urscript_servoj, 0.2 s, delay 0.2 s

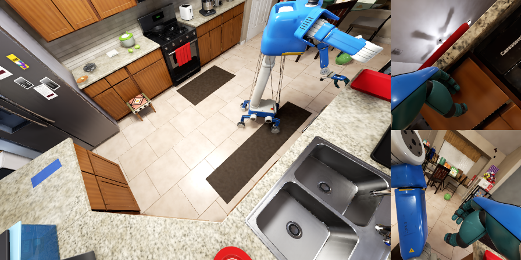R joints 66 52 -83 119 42 -32 51, 464 42 331, 0 26 -97, 60 77 20, 36, tips 15 21 124, 21 72 125, 4 72 125. L joints 47 6 -102 42 -68 -41 152, 601 -94 87, 55 -37 -75, -63 41 -66, 36, tips 15 -21 124, 21 -72 125, 4 -73 125. Torso joints 766. Base. Camera -358 -1478 1155, -27 48 -84, 95 28 -15
servoj([1.1441, 0.9073, -1.4404, 2.0768, 0.7352, -0.5605, 0.8853]) # right
rq_move(160) # right
set_thumb([0.015, 0.021, 0.124]) # right
set_index([0.021, 0.072, 0.125]) # right
set_middle([0.004, 0.072, 0.125]) # right
servoj([0.8213, 0.1070, -1.7787, 0.7359, -1.1946, -0.7150, 2.6500]) # left
rq_move(159) # left
set_thumb([0.015, -0.021, 0.124]) # left
set_index([0.021, -0.072, 0.125]) # left
set_middle([0.004, -0.073, 0.125]) # left
set_torso([0.766])
set_base([0.000, 0.000, 0.0000])

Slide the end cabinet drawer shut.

servoj([1.1448, 0.9081, -1.4413, 2.0754, 0.7371, -0.5585, 0.8838]) # right
set_index([0.021, 0.073, 0.125]) # right
servoj([0.8256, 0.0855, -1.7821, 0.6961, -1.2052, -0.7006, 2.6748]) # left
rq_move(157) # left
set_index([0.021, -0.073, 0.125]) # left
set_middle([0.004, -0.074, 0.125]) # left
set_base([0.000, 0.000, 0.0002])
